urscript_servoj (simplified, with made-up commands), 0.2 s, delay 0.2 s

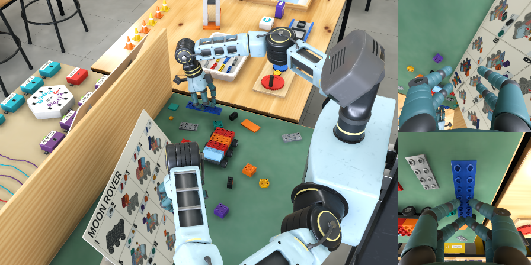R joints 93 37 -103 58 -76 100 -73, 527 -306 962, -34 -3 -94, 7 -100 0, 13, tips 18 -15 131, 19 15 131, -19 7 128, -19 -5 128. L joints 127 68 -108 129 -71 80 98, 390 188 1094, 16 -20 -97, 79 61 0, 43, tips 19 30 131, 19 -29 131, -19 -30 131, -19 30 131. Torso joints 717. Base. Camera 72 757 1973, 30 -64 -71, -92 -40 -3
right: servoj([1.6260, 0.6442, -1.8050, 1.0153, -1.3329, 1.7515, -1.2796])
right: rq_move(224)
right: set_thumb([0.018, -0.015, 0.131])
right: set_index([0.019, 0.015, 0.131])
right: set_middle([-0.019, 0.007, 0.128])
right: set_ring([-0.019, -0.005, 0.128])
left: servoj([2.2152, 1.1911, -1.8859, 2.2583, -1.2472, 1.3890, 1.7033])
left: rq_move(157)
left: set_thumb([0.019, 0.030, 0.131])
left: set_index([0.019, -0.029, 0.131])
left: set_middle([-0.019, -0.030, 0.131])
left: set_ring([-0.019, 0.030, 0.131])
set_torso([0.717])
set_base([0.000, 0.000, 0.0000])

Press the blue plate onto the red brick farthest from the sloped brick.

right: servoj([1.6684, 0.6699, -1.7659, 1.1875, -1.2758, 1.7784, -1.0444])
right: rq_move(255)
right: set_thumb([0.018, 0.005, 0.121])
right: set_index([0.019, -0.014, 0.115])
right: set_middle([-0.019, -0.012, 0.117])
right: set_ring([-0.019, 0.012, 0.117])
left: servoj([2.2148, 1.1896, -1.8862, 2.2571, -1.2476, 1.3886, 1.7035])
left: rq_move(156)
left: set_middle([-0.019, -0.029, 0.131])
left: set_ring([-0.019, 0.031, 0.131])
